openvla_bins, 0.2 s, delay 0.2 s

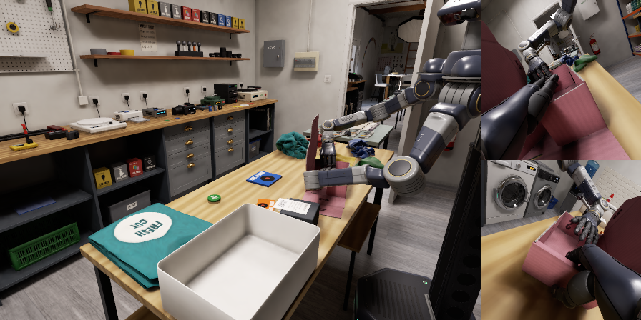R 462 49 1355, 11 99 11, -33 14 -93, 21, tips 16 32 124, 21 69 125, 4 68 125, -13 68 121, -28 64 109. L 396 129 1189, 39 67 63, -30 74 -60, 28, tips 50 -106 74, 27 -143 97, 4 -153 102, -18 -145 97, -40 -123 84. Base. Camera 1336, -1 -94 -33

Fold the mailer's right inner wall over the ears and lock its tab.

128 128 128 128 128 128 41 128 131 128 128 128 128 128 128 128 128 128 128 128 128 128 128 128 128 128 128 128 78 128 128 128 128 128 128 128 128 128 128 128 128 128 128 128 128 128 128
